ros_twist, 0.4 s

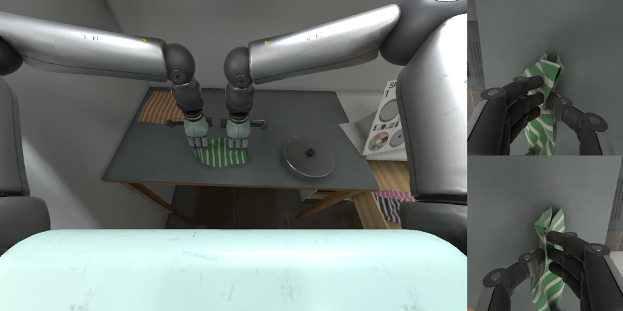R 484 -15 883, 4 0 -100, -100 0 -4, 0, tips 0 -8 144, 23 12 146, 0 9 146, -23 11 146. L 489 123 882, 3 0 -100, 100 0 3, 0, tips 0 10 145, 23 -11 146, 0 -8 145, -23 -11 147. Base. Head 0 58. Camera 125 1 1374, 53 0 -85, 0 -100 0

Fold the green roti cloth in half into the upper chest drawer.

right_twist: {linear: {x: 0.016, y: -0.043, z: 0.088}, angular: {x: 0.00, y: -0.12, z: 0.00}}
right_gripper: {position: 0.000}
right_thumb: {thumb_x: 0.000, thumb_y: 0.000, thumb_z: 0.000}
right_index: {index_x: 0.000, index_y: 0.000, index_z: 0.000}
right_middle: {middle_x: 0.000, middle_y: 0.000, middle_z: 0.000}
right_ring: {ring_x: 0.000, ring_y: 0.000, ring_z: 0.000}
left_twist: {linear: {x: 0.016, y: -0.041, z: 0.086}, angular: {x: 0.00, y: -0.13, z: 0.00}}
left_gripper: {position: 0.000}
left_thumb: {thumb_x: 0.000, thumb_y: 0.000, thumb_z: 0.000}
left_index: {index_x: 0.000, index_y: 0.000, index_z: 0.000}
left_middle: {middle_x: 0.000, middle_y: 0.000, middle_z: 0.000}
left_ring: {ring_x: 0.000, ring_y: 0.000, ring_z: 0.000}
cmd_vel: {linear: {x: 0.000, y: 0.000}, angular: {z: 0.000}}
head: {pan: 0.00, tilt: 0.00}
